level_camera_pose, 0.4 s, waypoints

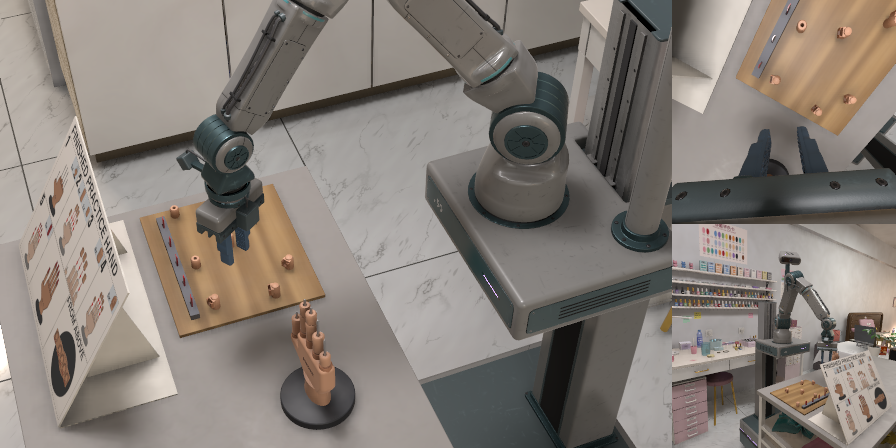R -180 1301 1232, 0 100 -1, 57 1 82, 29. Base. Camera 1470, -1 71 70, 100 1 0
R455825558500600499557501582029 B500500500

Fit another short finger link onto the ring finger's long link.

R434848585499600499509501600029
